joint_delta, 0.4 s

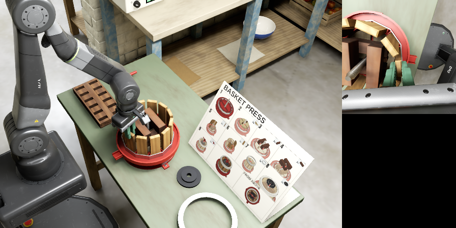R joints 8 23 116 0 41 67, 367 -108 165, 0 0 -100, -96 -26 0, 11. Torso joints 480. Base. Camera -5 -865 1210, 39 54 -75, 82 -58 1

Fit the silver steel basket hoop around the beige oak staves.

R500500501500498502511 B500500500
